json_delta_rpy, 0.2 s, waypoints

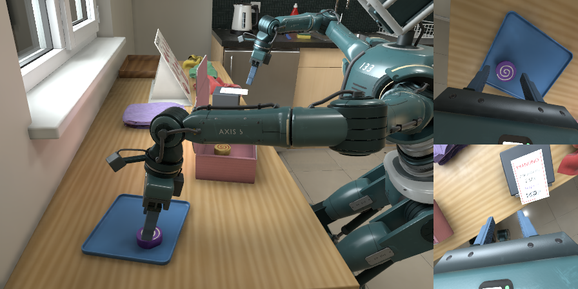R 458 -277 152, 24 0 -97, -1 -100 0, 50. L 560 514 57, 23 7 -97, 34 -94 2, 66. Base. Camera 332 1013 488, 17 -88 -43, -98 -21 4

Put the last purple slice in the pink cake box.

{"right": {"position": {"x": 0.0, "y": 0.1, "z": 0.0}}, "left": {"position": {"x": 0.0, "y": 0.0, "z": -7.7}, "rotation": {"roll": 0.0, "pitch": 0.0, "yaw": 0.1}}, "base": {"forward": -0.1, "left": 0.0, "turn_left": 0.0}}
